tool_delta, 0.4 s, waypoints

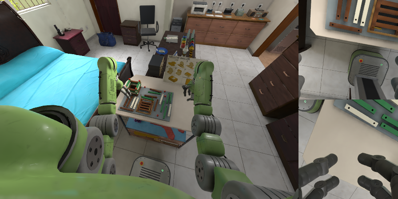R 296 596 451, 0 100 0, -26 0 97, 27, tips 18 -22 147, 18 21 146, -18 21 146, -18 -22 146. L -218 566 446, 0 100 0, 100 0 -9, 126, tips 18 74 147, 18 -74 147, -18 -74 147, -18 74 147. Base. Camera 869, 0 81 58, 100 0 0

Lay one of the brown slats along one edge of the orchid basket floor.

R502503500500500500501t500500500i500500500m500500500r500500500 L502498502500500500500 B556596500
